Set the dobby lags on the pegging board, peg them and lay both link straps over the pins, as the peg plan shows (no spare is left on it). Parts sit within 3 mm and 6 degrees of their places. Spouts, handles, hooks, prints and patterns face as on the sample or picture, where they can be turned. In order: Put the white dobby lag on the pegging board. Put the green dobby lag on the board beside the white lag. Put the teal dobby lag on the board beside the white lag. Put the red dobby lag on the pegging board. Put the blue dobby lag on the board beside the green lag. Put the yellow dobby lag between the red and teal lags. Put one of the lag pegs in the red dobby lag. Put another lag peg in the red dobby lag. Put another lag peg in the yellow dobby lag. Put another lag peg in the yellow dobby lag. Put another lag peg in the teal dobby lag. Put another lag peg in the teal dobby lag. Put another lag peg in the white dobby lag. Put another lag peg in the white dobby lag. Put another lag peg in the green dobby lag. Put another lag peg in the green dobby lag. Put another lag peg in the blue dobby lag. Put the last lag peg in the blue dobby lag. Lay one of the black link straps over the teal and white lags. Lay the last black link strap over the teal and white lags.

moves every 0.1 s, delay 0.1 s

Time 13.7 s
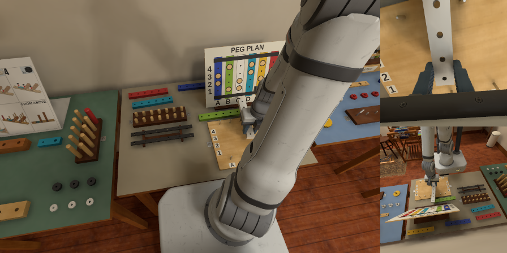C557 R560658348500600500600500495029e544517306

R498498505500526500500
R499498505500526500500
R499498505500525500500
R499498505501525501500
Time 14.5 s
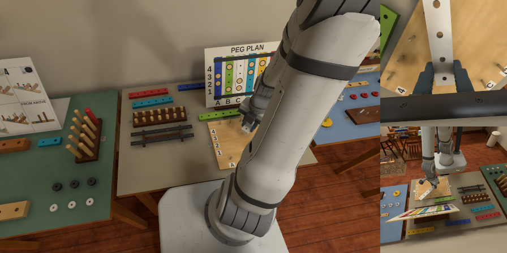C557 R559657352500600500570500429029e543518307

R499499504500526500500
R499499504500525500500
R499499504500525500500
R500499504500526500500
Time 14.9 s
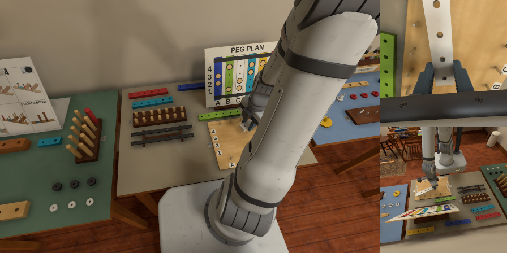C557 R559656354500600500539500408029e543518308

R500500504500526500500
R499500504501525500500
R499500504501525500500
R499499504500525500500
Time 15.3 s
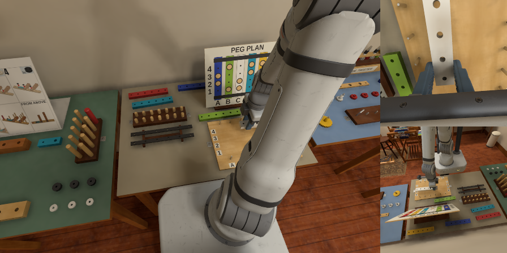C557 R558656356500600500503500400029e543518308

R499500504500526500500
R499500504500526500500
R500500504500525500500
R500500504500525500500
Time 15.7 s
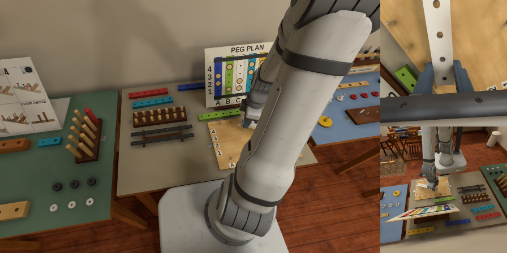C557 R558656357500600500467500406029e543519310

R499501504500526500500
R499500504500526500500
R499500504500525500500
R499501505500525500500
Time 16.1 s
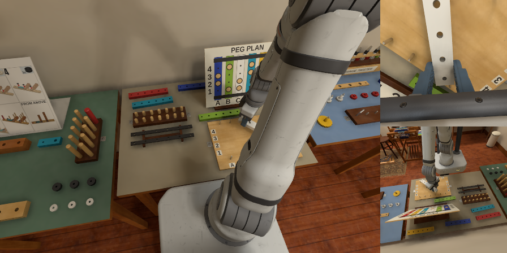C557 R558657359501600500435500424029e543519311

R499501505500526500500
R499501505500526500500
R499502505500525500500
R499502505500525500500
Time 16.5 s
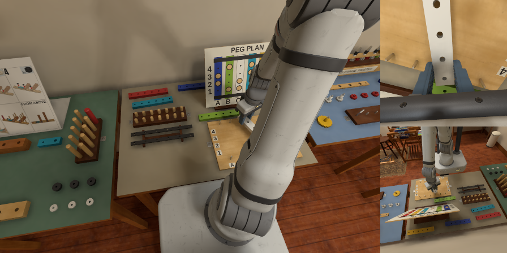C557 R557657361500600500412500453029e543520313

R499502506500525500500
R499502506500522500500
R499502504500514500500
hold
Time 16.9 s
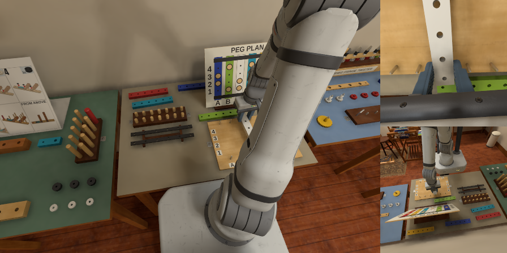C557 R557658363500600499402500482029e543521315

R500499500
hold
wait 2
R501501500499501500500
R502503500
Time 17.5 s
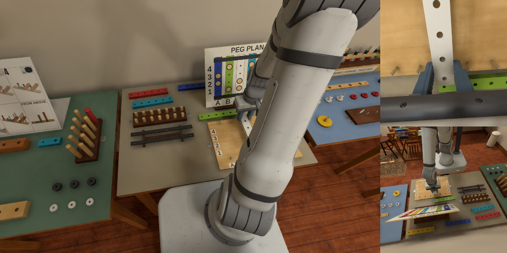C557 R557658364500600500402500482029e543521315

R502505500499501500500
R501506500
R500506500
R500506500
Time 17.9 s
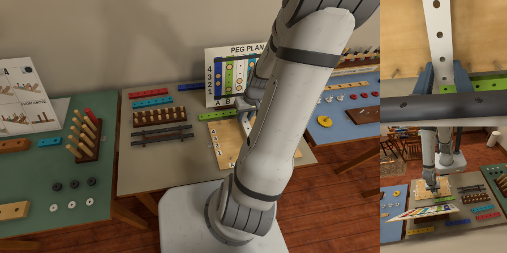C557 R557660364500600498401500484029e544523317

R501506500
R501506500
R501506500
R501506500
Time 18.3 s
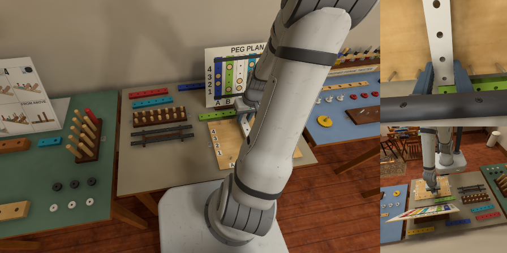C557 R557663364500600498401500484029e545524320

R501506500
R501506500
R501506500
R501506500
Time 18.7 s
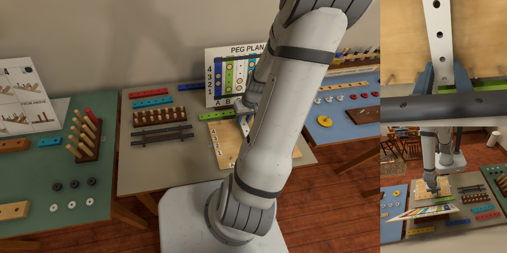C557 R557666364500600498401500484029e545525322

R501506500
R501504500
R500500500
hold
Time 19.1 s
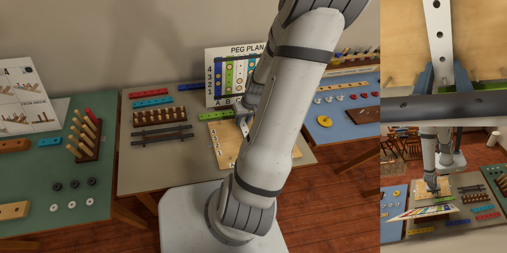C557 R557667364500600499401500484029e545526323

hold
hold
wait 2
R501500500500500500510
R501500500500500500508
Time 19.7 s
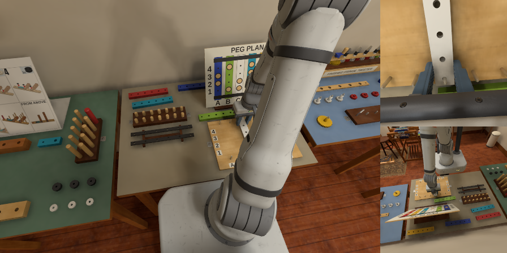C557 R557667364500600499401500484029e545526322

hold
hold
R500499500
R499492500
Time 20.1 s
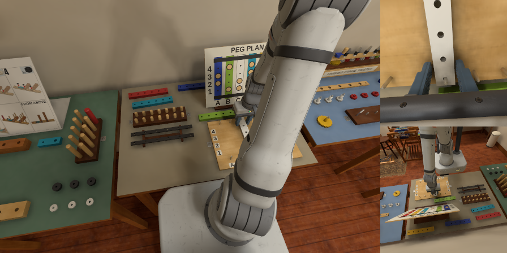C557 R557667364500600498401500484037e545526322

R499484500500499500505
R496481502500494500500
R492484504500488500500
R490490506500484500500
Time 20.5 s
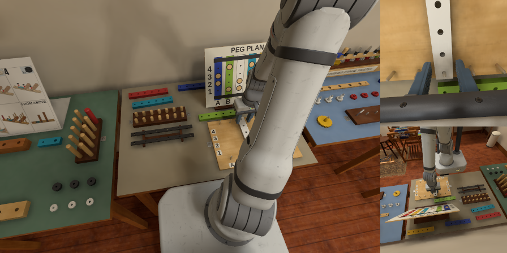C557 R556661364500600499402500478042e543522318

R490493506500482500500
R491496505500481500500
R491497505500480500500
R491497504500480500500
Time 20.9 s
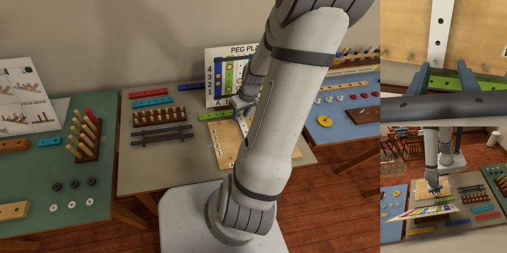C557 R552658367501600499411500454042e540522317

R492497504500481500500
R492498504501481500500
R492499504501481501500
R493499504500481501500
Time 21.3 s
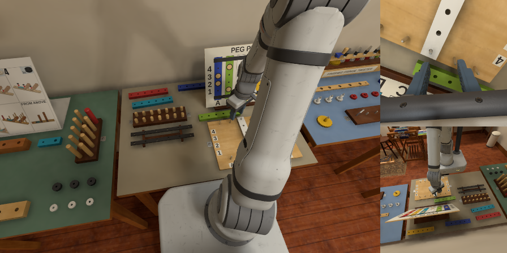C557 R549657368501600500428501431042e539522317

R493499504500481500500
R492499504500480500500
R492499504500480500500
R493499505500481500500
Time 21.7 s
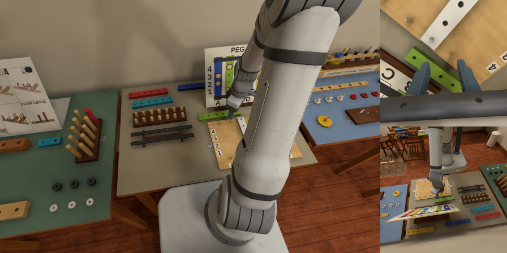C557 R546657370501600500451500413042e537522317

R493499505500481500500
R492499504500481500500
R492499504500481500500
R491499504500481500500
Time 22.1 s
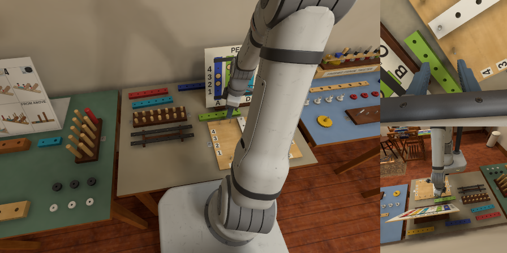C557 R543657372501600500476500403042e536522318

R491499505500481501500
R490500506500481501500
R489500506500481500500
R487499506500484500500
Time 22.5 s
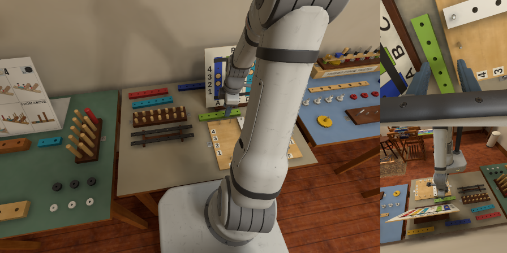C557 R539657374500600500504500400042e534523319

R487498506500489500500
R492499505500494500500
hold
hold
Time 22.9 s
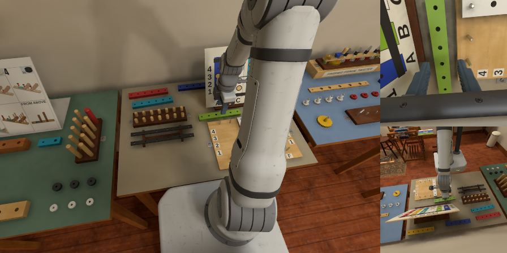C557 R535656376500600500519500402042e532523320

hold
R500508500500500500493
R500516502
R500526503
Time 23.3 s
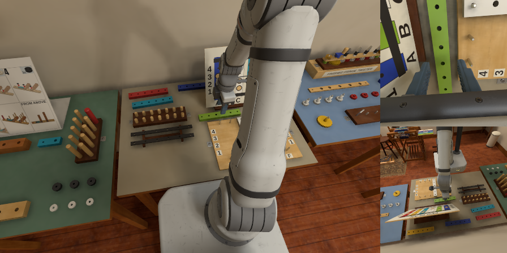C557 R535657377500600500518500402042e532524321

R501530503
R501525501
R500515500
R500506499
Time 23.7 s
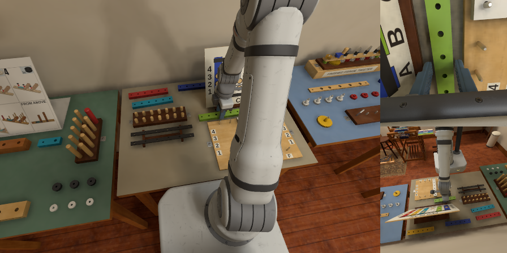C557 R535669377500600499519499402035e533530330

hold
R500500500
R500500500500500500483
hold
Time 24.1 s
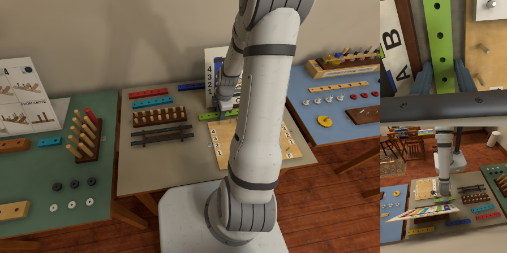C557 R535670377500600500519500402035e533530331

R500499500
hold
hold
R500500500
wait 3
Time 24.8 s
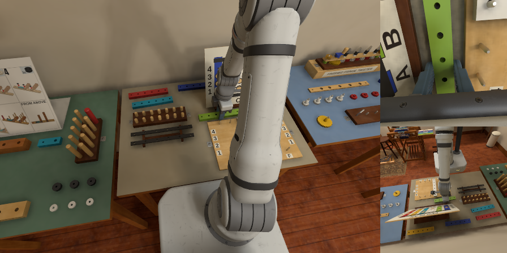C557 R535670377500600500519500402029e533530331

R500491500
R500481499
R502475496501495500500
R503475492500490500500
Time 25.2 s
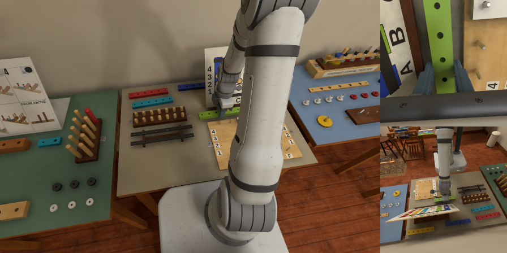C557 R535664377500600500521500402029e533527326

R505480488500485500500
R506487487500482500500
R507493486500481500500
R506495487500481500500
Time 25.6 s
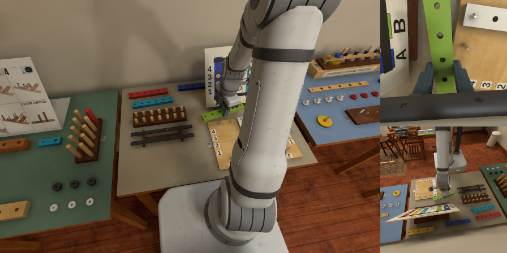C557 R537658372500600500544500410029e534522318

R505497486499481500500
R505497487499481500500
R506498488500481500500
R506499489500481500500
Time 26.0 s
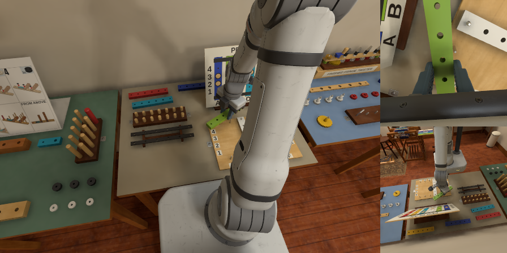C557 R539656366500600500567500426029e535520314

R505499488500481499500
R505499489500481499500
R505499489500481500500
R505500488500481500500
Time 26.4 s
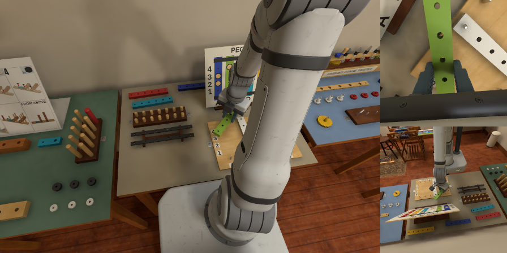C557 R541656362500600500585500447029e536519312

R505500488500481500500
R505500488500481500500
R506500488500481500500
R506500488500480499500
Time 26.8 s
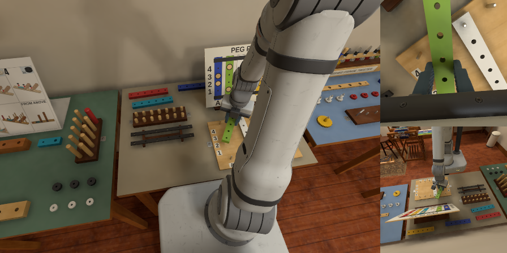C557 R543656357500600500595500469029e536518309

R506500487500480499500
R506500486500481500500
R507501484500481500500
R507502483500482500500
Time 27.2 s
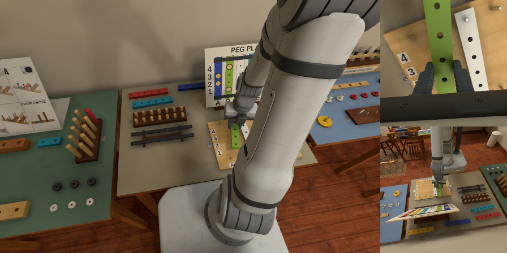C557 R546657351500600500600500500029e538517305

R507503483500485500500
R507504486500490500500
R504503492500495499500
R501502496
